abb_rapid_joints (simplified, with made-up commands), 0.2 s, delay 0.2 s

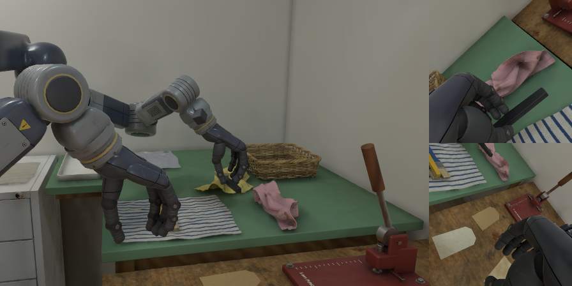R joints 63 67 -61 121 81 -89 4, 400 -174 132, 0 0 -100, 71 71 0, 40, tips 15 20 124, 21 75 126, 4 74 125, -13 75 122, -27 77 109. L joints 50 73 -74 107 42 -93 61, 523 225 91, 2 1 -100, -96 -27 -2, 15, tips 15 -31 125, 21 -61 125, 4 -61 126, -13 -61 122, -27 -58 109. Torso joints 465. Base. Camera 555 -720 385, -7 97 -21, 100 8 2
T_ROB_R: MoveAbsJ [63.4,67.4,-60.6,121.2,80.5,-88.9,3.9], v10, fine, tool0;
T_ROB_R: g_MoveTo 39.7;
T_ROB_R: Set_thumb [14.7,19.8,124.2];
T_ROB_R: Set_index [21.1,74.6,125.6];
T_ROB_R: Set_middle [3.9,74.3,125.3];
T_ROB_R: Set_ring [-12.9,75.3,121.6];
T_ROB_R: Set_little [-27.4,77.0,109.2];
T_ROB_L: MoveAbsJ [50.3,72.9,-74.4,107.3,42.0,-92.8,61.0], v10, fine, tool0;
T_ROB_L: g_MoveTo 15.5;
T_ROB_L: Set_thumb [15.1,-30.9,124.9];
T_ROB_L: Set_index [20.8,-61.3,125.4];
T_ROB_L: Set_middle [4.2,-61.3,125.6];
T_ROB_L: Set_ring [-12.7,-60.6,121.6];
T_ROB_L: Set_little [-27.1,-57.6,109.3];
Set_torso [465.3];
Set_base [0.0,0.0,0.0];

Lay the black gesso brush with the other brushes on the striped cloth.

T_ROB_R: g_MoveTo 39.9;
T_ROB_R: Set_thumb [14.8,19.6,124.2];
T_ROB_R: Set_index [21.1,74.7,125.6];
T_ROB_R: Set_middle [3.9,74.4,125.3];
T_ROB_R: Set_ring [-12.8,75.3,121.6];
T_ROB_R: Set_little [-27.3,77.4,109.2];
T_ROB_L: MoveAbsJ [53.4,68.8,-79.1,121.3,39.6,-98.1,68.0], v300, fine, tool0;
T_ROB_L: g_MoveTo 0.4;
T_ROB_L: Set_thumb [14.0,-46.2,120.6];
T_ROB_L: Set_index [20.4,-53.7,123.1];
T_ROB_L: Set_middle [4.5,-54.4,122.7];
T_ROB_L: Set_ring [-12.3,-59.1,121.0];
T_ROB_L: Set_little [-27.1,-57.6,109.4];
